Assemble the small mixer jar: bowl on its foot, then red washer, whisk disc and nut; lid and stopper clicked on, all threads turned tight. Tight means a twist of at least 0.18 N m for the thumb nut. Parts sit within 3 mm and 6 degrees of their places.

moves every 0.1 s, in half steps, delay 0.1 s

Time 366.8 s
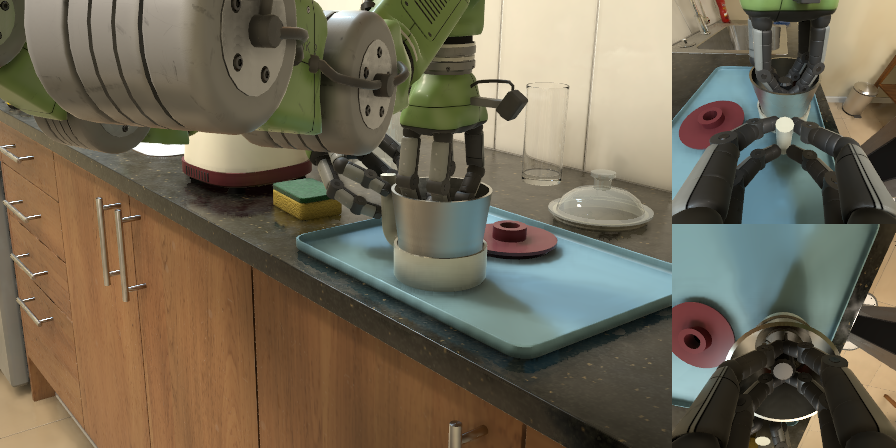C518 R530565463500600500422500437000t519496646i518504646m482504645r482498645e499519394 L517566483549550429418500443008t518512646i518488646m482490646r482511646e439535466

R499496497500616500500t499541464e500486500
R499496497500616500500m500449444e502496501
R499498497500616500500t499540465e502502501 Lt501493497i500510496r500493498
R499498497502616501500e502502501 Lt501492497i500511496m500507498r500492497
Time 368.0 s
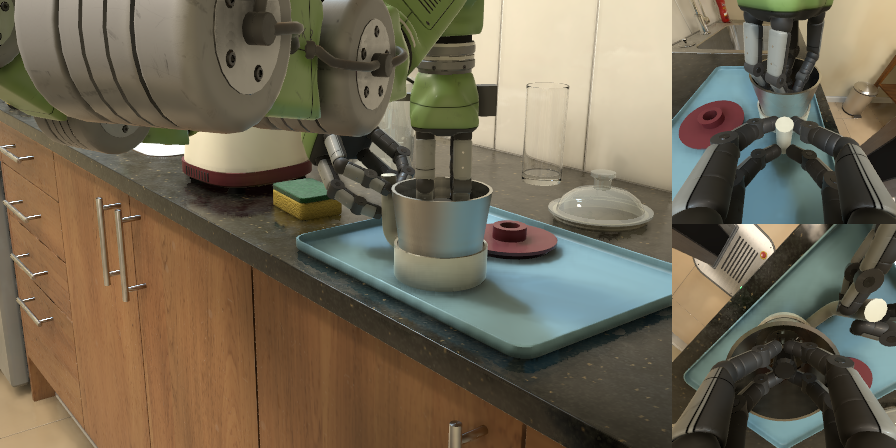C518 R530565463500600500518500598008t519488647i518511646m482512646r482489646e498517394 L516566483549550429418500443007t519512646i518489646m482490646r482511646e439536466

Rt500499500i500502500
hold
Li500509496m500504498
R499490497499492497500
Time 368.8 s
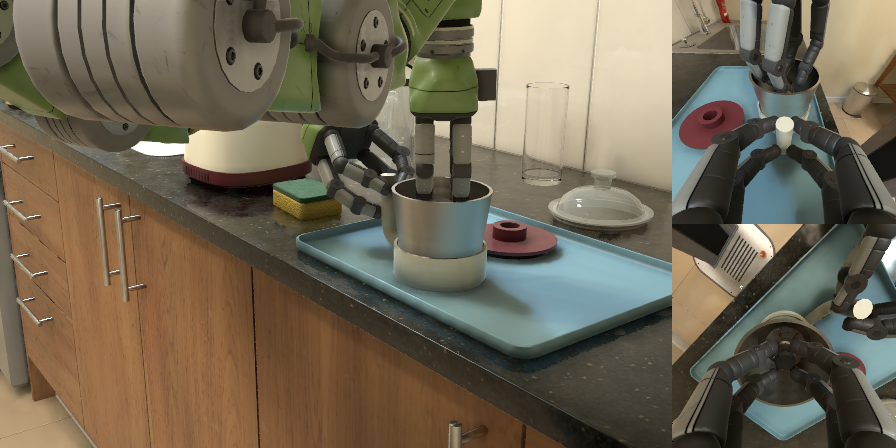C518 R530559463503600501496500600017t519483647i518516647m482516646r482483647e498516394 L516566483549550429417500444007t519512646i518489646m482490646r482511646e439535466

R494476499504404488500
R495476497506404489500m500502500
R496480495506404489500
R496482495506404492500
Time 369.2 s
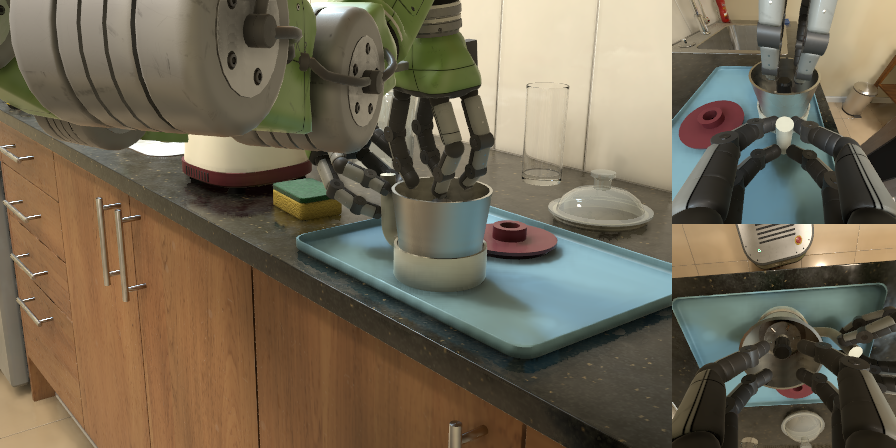C518 R529554463509599509432499574030t519477647i518523647m482522646r482478647e496522391 L516566483549550429417500444007t519512646i518489646m482490646r482511646e439535466

R496482498510404494500e499512486
R496484500511404497500e503506486
R494490499511404497500
R494498499512402499500
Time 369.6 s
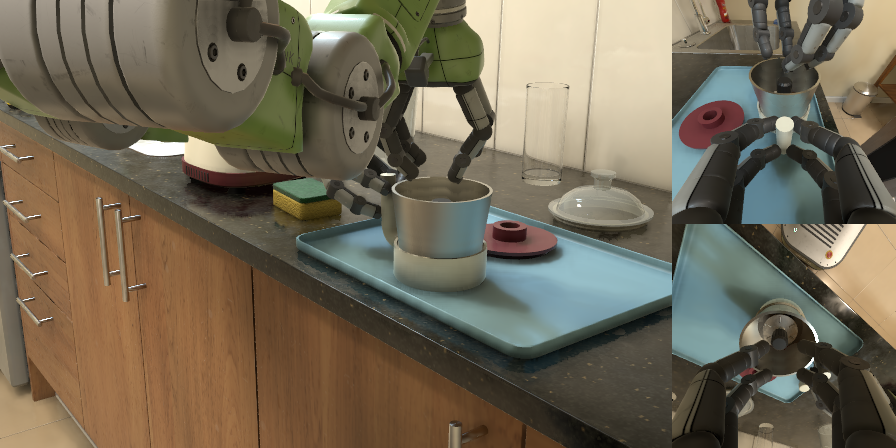C518 R528550464502598520401500511030t519477647i518523647m482522646r482478647e497524388 L516566483549550429418500443007t519512646i518489646m482490646r482511646e439535466

R496508498512404504500e513502500
R498516499511404506500e518494505
R500520500511404506500e524488515
R501524498510402507500e525474520 Le500508500
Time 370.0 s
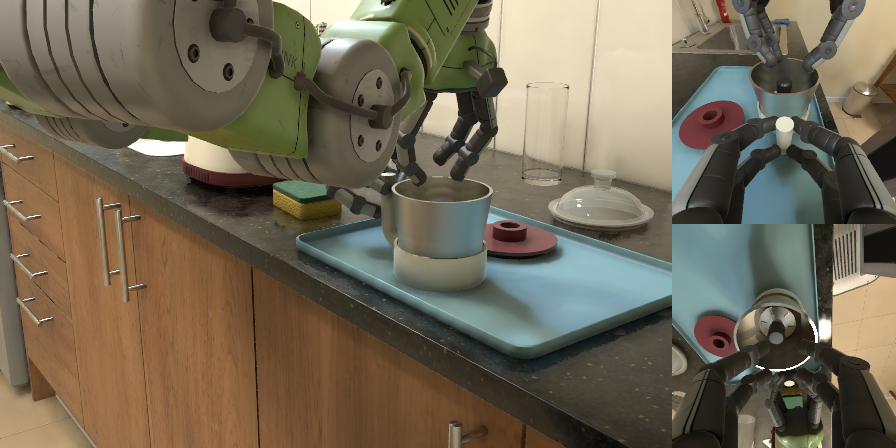C518 R527553464483596524417499444030t519477647i518523647m482522646r482478647e501523390 L516566483549550429417500443007t519512646i518489646m482490646r482511646e439534466

R501526498509404509500
R500526500507422508500
R500524500504450505500
R499520497502476501500t500505500i500495500m500495500r500505500
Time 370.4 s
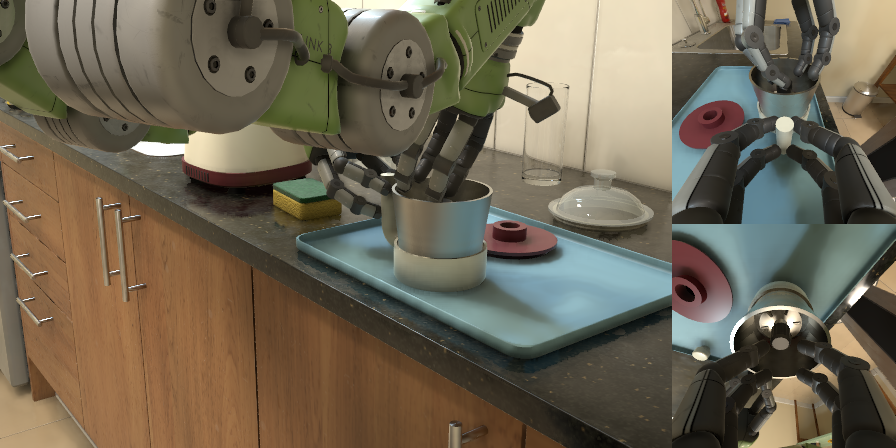C518 R527558464465593513466500406030t519477647i518523647m482522646r482478647e506520395 L517566483549550429418500443007t519512646i518489646m482490646r482511646e439535466

R497508496500492500500
Rt500505500i500495500r500505500
R499498497t500500499i500495500m500495500r500505500
Rt500500499i500499500m500495500r500505500
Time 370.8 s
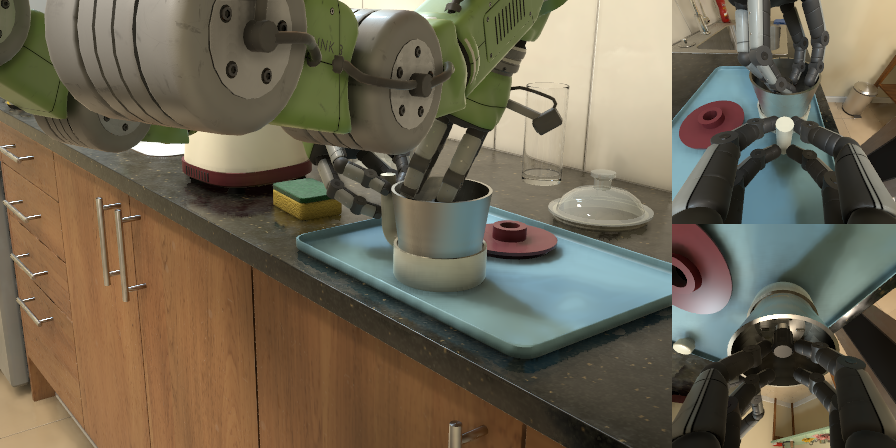C518 R527560464464593510472500404023t519480647i518519647m482518646r482482647e506520396 L516566483549550429417500443007t519512646i518489646m482490646r482511646e439535466

Rr500505500
Rm500495500r500505500
Rt500509497i500486495m500489495r500512495
Rt500527487i500461478m500465478r500535478
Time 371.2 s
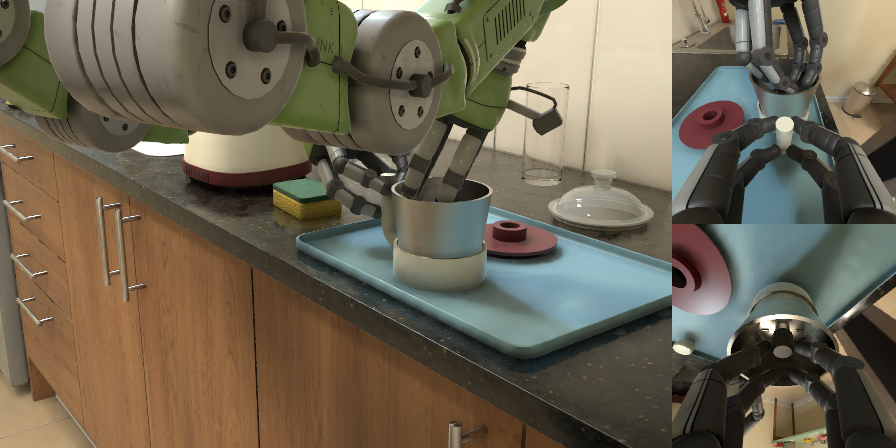C518 R527560464464593510472500404024t519479647i518519647m482512646r482488647e506520396 L516566483549550429417500443007t519512646i518489646m482490646r482511646e439535466

Rt500541474i500446456m500452457r500548456
Rt500544468i500444447m500454453r500546452
Rt500544468m500454454r500546453
Rm500455455
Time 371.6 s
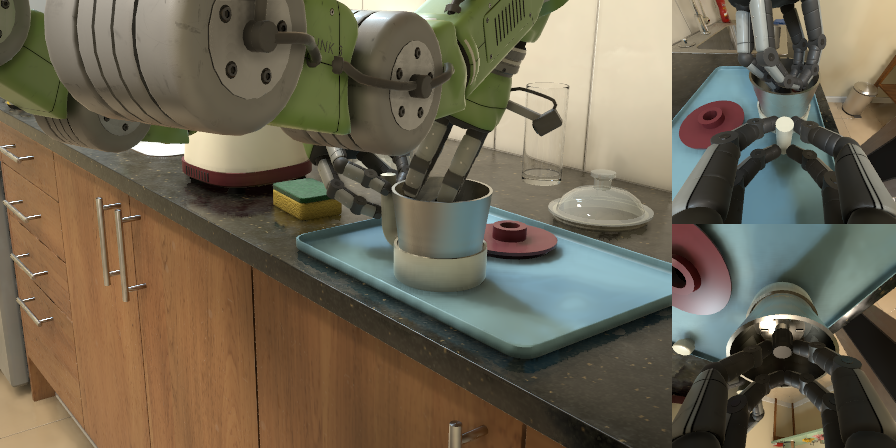C518 R527560464464593510472500404018t519482645i518516646m482504642r482496642e506520396 L517566483549550429418500443007t519512646i518489646m482490646r482511646e439535466

Rt499543469r500546454
Rt499543470
hold
hold
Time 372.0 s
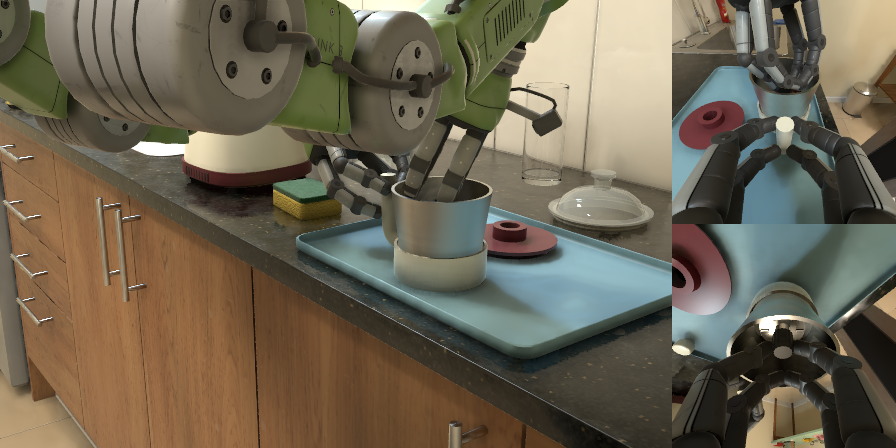C518 R527560464464593510472500404018t518482645i518516646m482504642r482496642e506520396 L516566483549550429417500444007t519512646i518489646m482490646r482511646e439535466

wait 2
R498496499 Lt499494498i501509496m501504499r501495498
Li501509496m501504499r501495498
R499496497 Li501508496m501504499r501495498
R499496497 Li501508496m501504498r501495498
Li501508496m501505498r501495498
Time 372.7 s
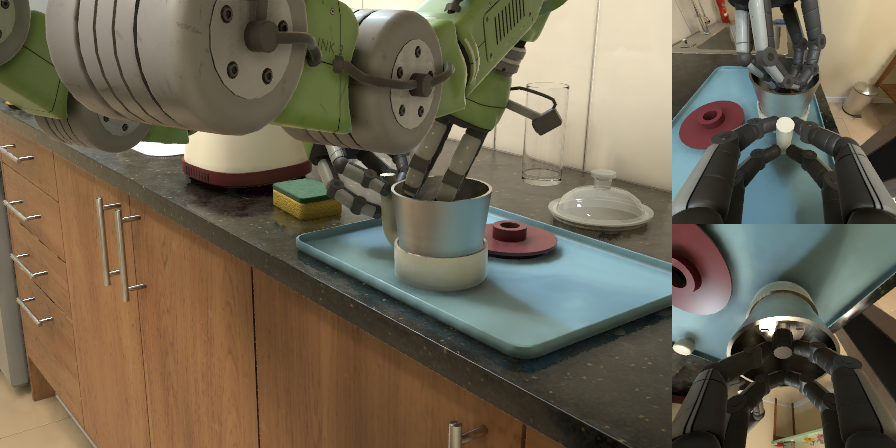C518 R527560464464593510472500404018t518482645i518516646m482504642r482496642e506520396 L516566483549550429418500443007t518512646i518489646m482489646r482510646e439535466

R499496497500504500500 Li501508496m501505498r501495498
R500496500500528500500e493502487 Li501508496r501495498
R502498501501552498500 Li501508496r501495498
R502498501501564498500 Li501508496r501495498
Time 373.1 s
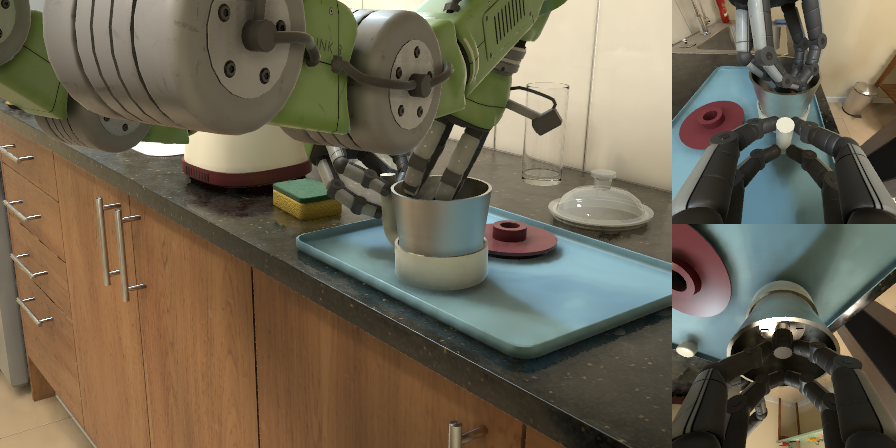C518 R527560464465593515459499409018t518483645i518516646m482504642r482496642e504521393 L517566483549550429417500444007t518512646i518489645m482489646r482510646e439535466

R502496501503566499500 Li501508496r501495498
R502496501503566499500 Li501508496r501495498
R504498500500566500500 Li501508497r501495498
R504498500500566500500 Lt500494497i501509497m501505498r501495498
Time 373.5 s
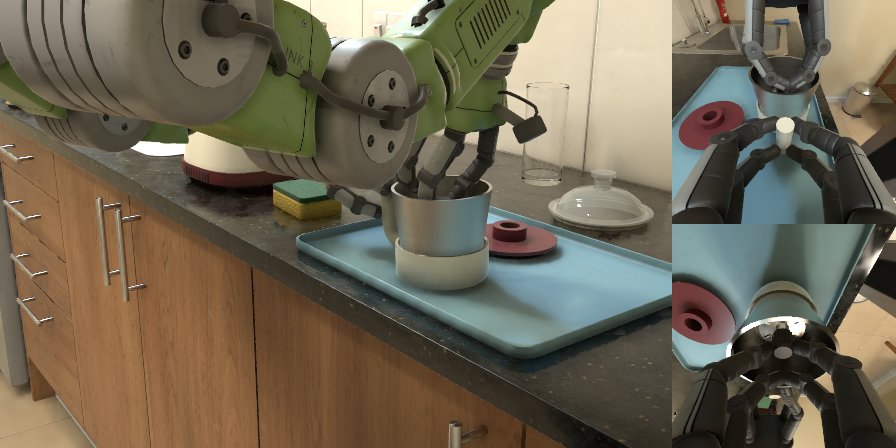C518 R528560466477593530421500439018t518483645i518516646m482504642r482496642e499525386 L516566483549550429417500444007t518512646i518489645m482489646r482510646e439535466

R504498500500560500500
R501496498501538498500 Lt500493497i501510496m501507498r501493498
R499496497501514498500 Lt500492496i501512495m501508497r501492497
Lt500493497i501510496m501507498r501493498
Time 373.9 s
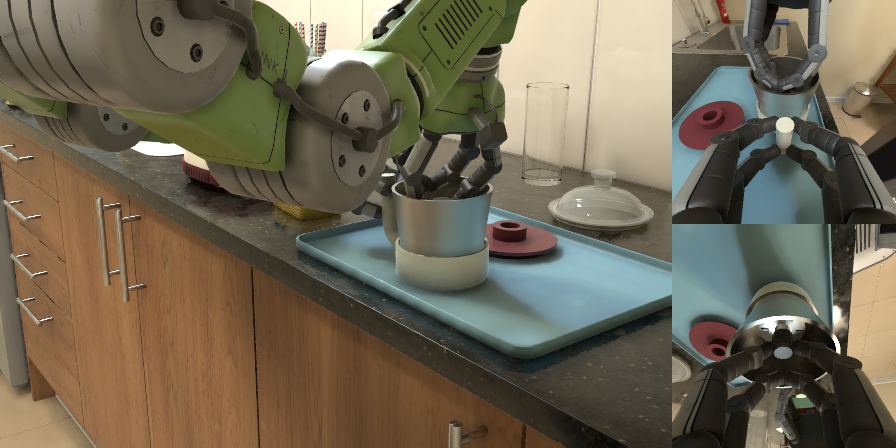C518 R529560466489593536405500470018t518483645i518516646m482504642r482496642e496527382 L517566483549550429417500444007t518512646i518489646m482489646r482510646e439535466

Li501512495m501508497r501492497
Lt500492496i501512494m501509496r501492496
Li501512494m501509496r501492496
Li501512494m501509496r501492496
Li501512495r501491496
R499498497500504500500
R501498498500528500500
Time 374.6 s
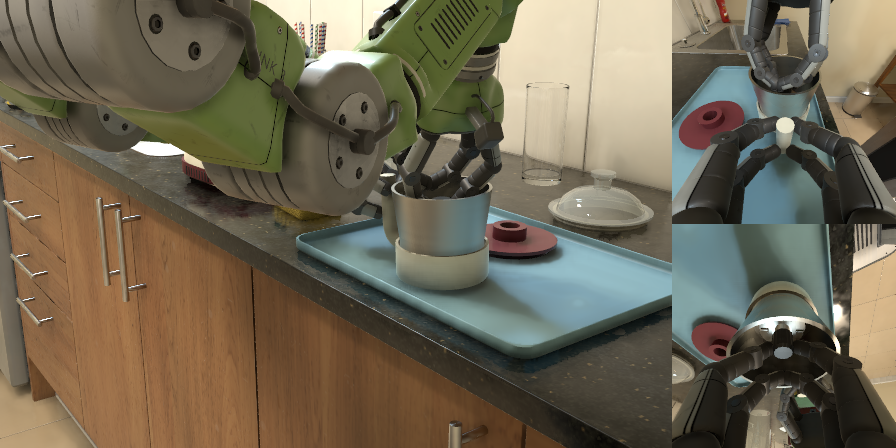C518 R529560466489593536405500470018t518483645i518516646m482504642r482496642e496527382 L517566483549550429418500443007t518512645i518489645m482489646r482510646e439535466

R504498497500552500500
R504496497500564500500 Lt500493497i501510496m501508497r501493497
R505496496500562500500t501542470i499444447 Lt500494497i501509496m501506498r501494498
R502496496501538498500 Lt500493497i501510496m501508497r501493497
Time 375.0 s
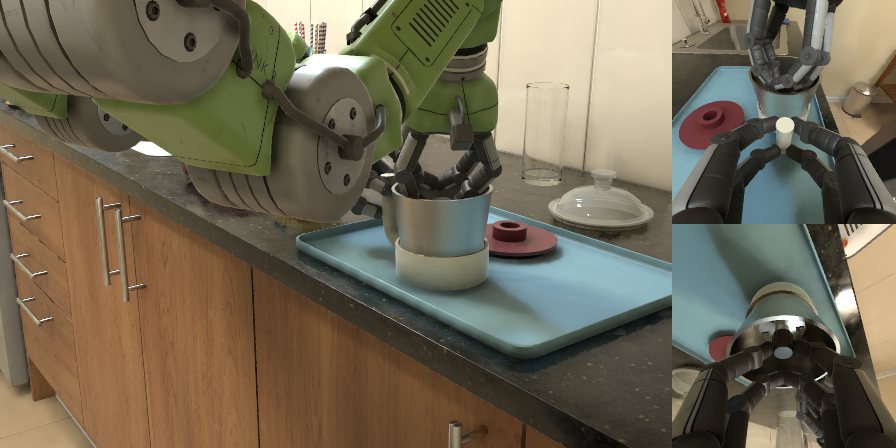C518 R530560466502593537400499507018t518483645i518516646m482504642r482496642e493527379 L517566483549550429418500443007t518512645i518489646m482489646r482510646e439535466

Lt500492497i501512495m501509497r501491497
R501498498500502500500 Li501512495r501491497
Li501512495r501491497
Li501512494r501491496
